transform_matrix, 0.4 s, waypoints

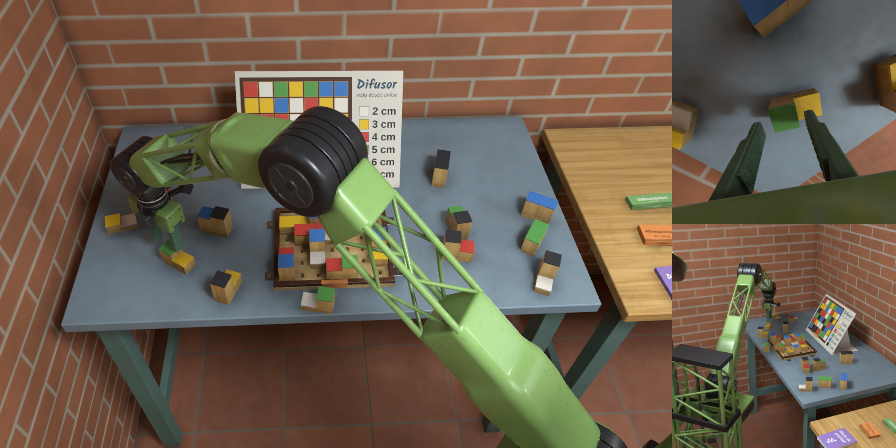R 994 122 66, 0 0 -100, -99 -15 0, 50. Base. Camera 173 525 1074, 42 -52 -75, -77 -63 1
matrix: 0.145 -0.989 0.004 0.994 -0.989 -0.145 -0.004 0.122 0.004 -0.003 -1.000 0.066; gripper: 0.050
base: 0.000 0.000 0.000

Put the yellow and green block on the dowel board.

matrix: 0.145 -0.989 0.001 0.994 -0.989 -0.145 -0.004 0.122 0.004 -0.001 -1.000 0.036
